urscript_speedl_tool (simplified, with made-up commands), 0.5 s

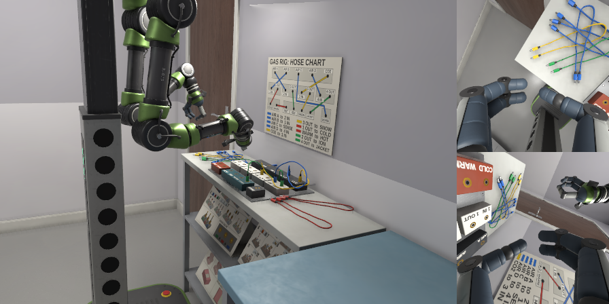R 40 297 1494, -20 14 97, -48 -88 3, 16, tips 0 -17 129, 12 16 131, -12 16 130. L -159 274 1744, -5 94 34, 79 24 -56, 17, tips 0 17 129, 12 -16 131, -12 -16 131. Base. Camera 1334, 1 24 97, 100 -3 0

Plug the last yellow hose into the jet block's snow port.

right: speedl(in_tool([0.011, 0.016, 0.059, -0.06, 0.73, -0.66]), a=5)
right: rq_move(221)
right: set_thumb([0.000, 0.000, 0.000])
right: set_index([0.000, 0.000, 0.000])
right: set_middle([0.000, 0.000, 0.000])
left: speedl(in_tool([0.000, 0.000, 0.000, 0.00, 0.00, 0.00]), a=5)
left: rq_move(221)
left: set_thumb([0.000, 0.000, 0.000])
left: set_index([0.000, 0.000, 0.000])
left: set_middle([0.000, 0.000, 0.000])
set_base([0.000, 0.000, 0.000])
